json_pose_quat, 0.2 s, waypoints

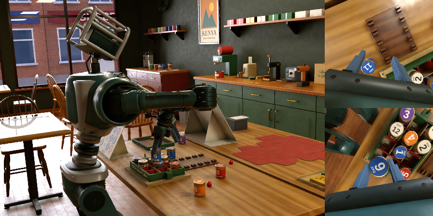R 259 -67 151, -23 22 -95, 70 72 0, 45. L 481 149 119, 30 -23 -92, -61 -80 0, 66. Base. Camera -385 -1510 621, 42 89 -18, 90 -44 -4
{"right": {"position": [0.259, -0.067, 0.151], "rotation": [0.148, -0.370, -0.915, -0.061], "gripper": 0.045}, "left": {"position": [0.481, 0.149, 0.119], "rotation": [0.063, 0.929, -0.313, 0.185], "gripper": 0.066}, "base": [0.000, 0.000, 0.000]}

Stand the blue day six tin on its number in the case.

{"right": {"position": [0.246, -0.002, 0.147], "rotation": [0.149, -0.373, -0.913, -0.063], "gripper": 0.042}, "left": {"position": [0.534, 0.235, 0.119], "rotation": [0.052, 0.939, -0.291, 0.175]}, "base": [-0.001, 0.000, 0.000]}
